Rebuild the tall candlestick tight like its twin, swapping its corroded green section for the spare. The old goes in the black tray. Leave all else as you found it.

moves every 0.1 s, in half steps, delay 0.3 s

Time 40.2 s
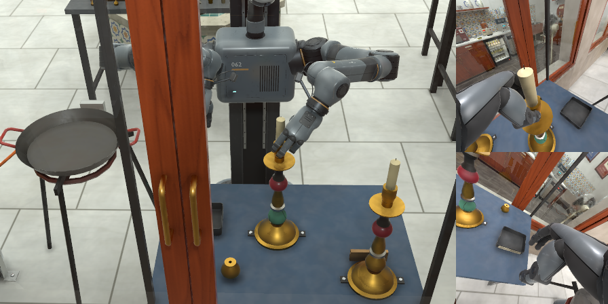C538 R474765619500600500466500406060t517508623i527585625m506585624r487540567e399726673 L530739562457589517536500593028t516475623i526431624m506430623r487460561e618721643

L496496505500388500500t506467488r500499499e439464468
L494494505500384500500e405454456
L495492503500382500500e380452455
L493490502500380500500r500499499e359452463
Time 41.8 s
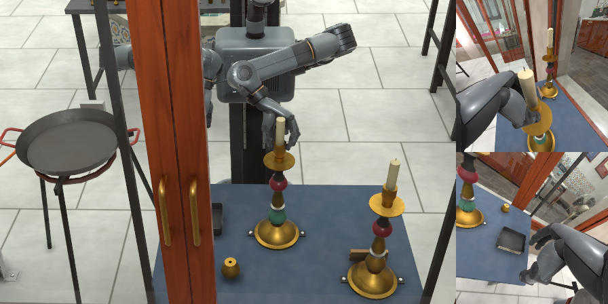C538 R474765618500600500466500406060t517508623i527585625m506585624r487540567e399725673 L530738562498588453400500505030t515477623i526431624m506429624r487458557e580697638

L509504498500604500500t501505499r500501505
L503504497500604500500t502503500i500498500m500499500r500502506
L502502494502602501500r500501506
L502502494499596502500r500500505
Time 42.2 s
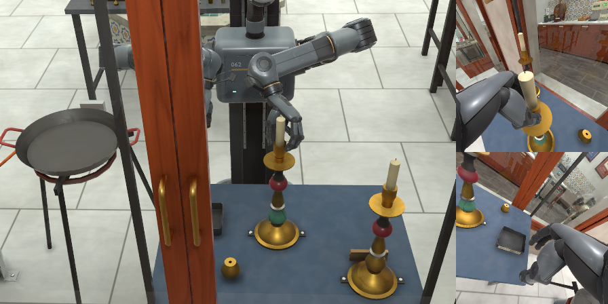C538 R474765619500600500466500406060t517508623i527585625m506585624r487540567e399725673 L530738562475588461416500554036t515479623i526427624m506426624r487458557e599698643

L502500494499592502500t500499500
L502500494499588502500r500500502
L498500491499588502500r500500501e498548470
L496500491500588500500r500500501e478570446
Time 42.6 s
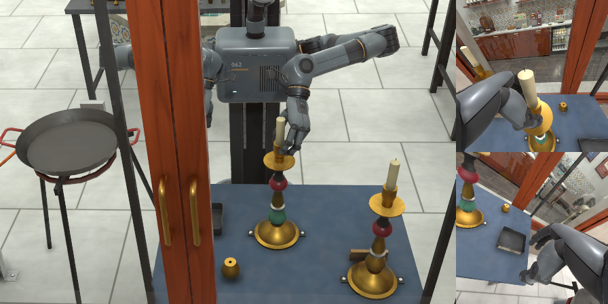C538 R474765618500600500466500406060t517508623i527585625m506585624r487540567e399725673 L530739562455589489475500597041t517483623i526425624m506425624r487460564e617706650

L496502493502594501500e451570432
L498502493501596502500
L495502494499586502500
L494500498498576499500
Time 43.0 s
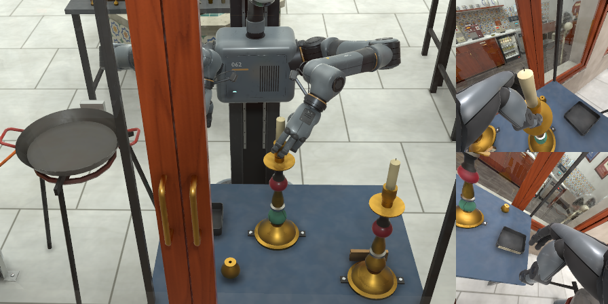C538 R474765619500600500466500406060t517508623i527585625m506585624r487540567e399726673 L530739562458589518539500592040t516482623i526425624m506425624r487460566e617717644

L496500501498558499500e399504462
L498500499500528500500
hold
hold
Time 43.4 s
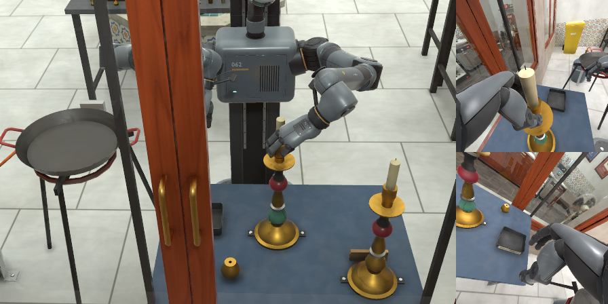C538 R474765618500600500466500406060t517508623i527585625m506585624r487540567e399725673 L530739562476588541586500550040t516482623i526425624m506425624r487460567e598724630

hold
L500500500
Lt500498500i500501500m500501500
L500500500500498500500t500493500i499507500m500507500
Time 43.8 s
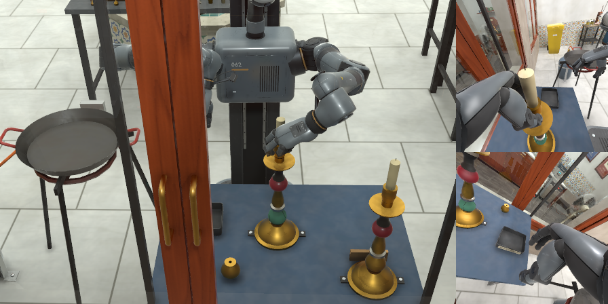C538 R474765618500600500466500406060t517508623i527585625m506585624r487540567e399726673 L530739562481588544592500539040t516482623i526425624m506425624r487460567e590724628

L501500502500494500500t500492501i499508501m500508501
L501500502500490500500t501493499i500502500m500502499r500500499
L502500501500484500500t502482495i500505498m500506497r500500497
L504500501500460500500t504470489i499512496m500513494
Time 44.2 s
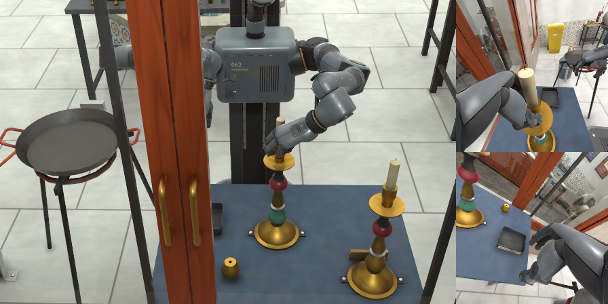C538 R474765618500600500466500406060t517508623i527585625m506585624r487540567e399726673 L530739562481588543592500540036t516480623i526427624m506427624r487460567e591724628

L504498501500436500500t504468488i499514496m500515494r500500497
L503498503500424500500t504466488i499516496m500517494r500500497
L503498503500416500500r500500497e584468562
L503498505499412502500r500500497
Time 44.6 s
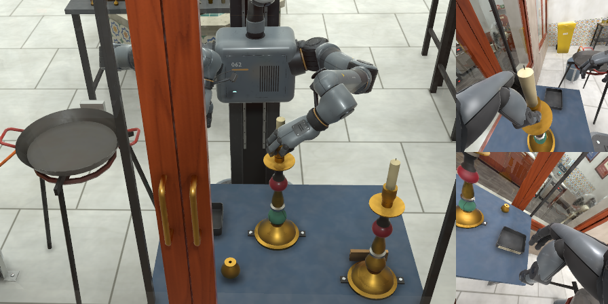C538 R474765618500600500466500406060t517508623i527585625m506585624r487540567e399726673 L530739562477588541587500549029t517476623i526431624m506430624r487460565e600726631

L503500505499410502500t504466487r500500497
L503500505499410502500
L500500506500408500500r500499498
L498498506502400501500e471466492
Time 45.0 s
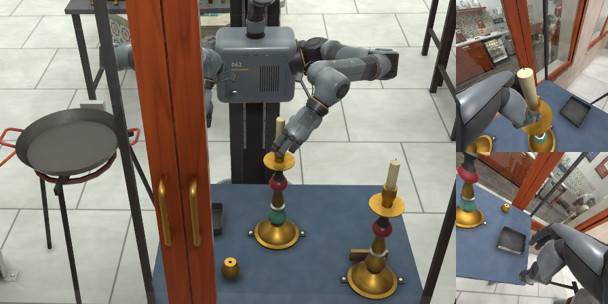C538 R474765619500600500466500406060t517508623i527585625m506585624r487540567e399726673 L530739562459589522546499589028t516475623i525432624m506430624r487460561e618720643

L496496505501390502500
L496494505499382502500i499516495r500499499e411462455
L494492505500382500500e384452456
L495490503500382500500e360454459
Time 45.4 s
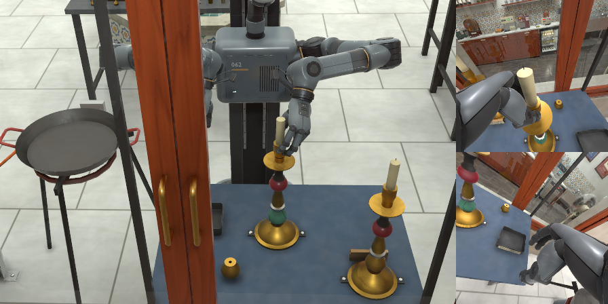C538 R474765618500600500466500406060t517508623i527585625m506585624r487540567e399726673 L530739562456589487471500596028t516475623i525431624m506430624r487459558e618714646

L493490502500382500500t506467488r500499499e343448480
L495488503498416499500e380456498
L499488502498464499500e444476507
Lt507469489i499514496e486492504
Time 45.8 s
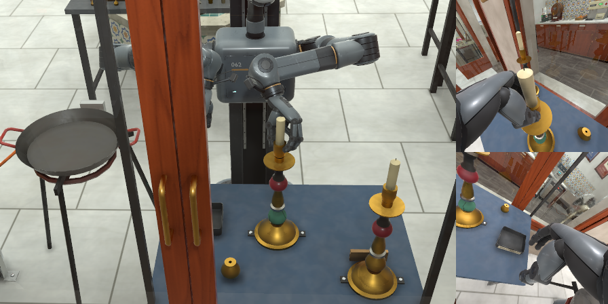C538 R474765618500600500466500406060t517508623i527585625m506585624r487540567e399726673 L529739562482589457408500539028t515475623i525432624m506430624r487458557e595705637

hold
Lt506472490i499512496m500515494
Lt502487497i500506499m500507498
L501488502499504502500t499500500i500499500m500499500e502490507
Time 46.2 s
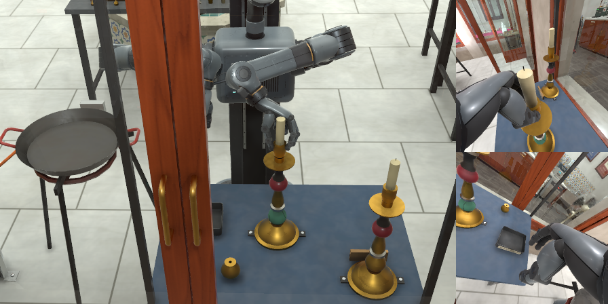C538 R474766618500600500466500406060t517508623i527585625m506585624r487540567e399726673 L529739562499588453400500502028t515475623i525432624m506430624r486457556e579699637

L501490502499508502500t500501500e507484512
L501496502500514500500t500501500i500498500m500498500e513484512
L504502501502540501500t500501500i500498500m500498500
L506504500502574501500t500503500i500496500m500496500
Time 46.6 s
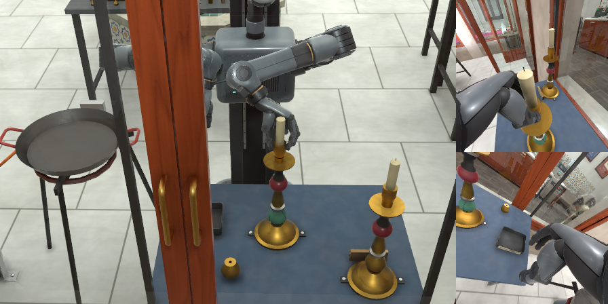C538 R474765618500600500466500406060t517508623i527585625m506585624r487540567e399726673 L530738562499588453400500503030t514477623i525432624m506429625r486457556e579698637

L509504498502596501500t501505500i500495500m500496500r500502504
L509504498500602500500t502503500r500501505
L505502497499604502500i500499500m500501500r500500506
L501502496499602502500m500501500r500501506e593538537
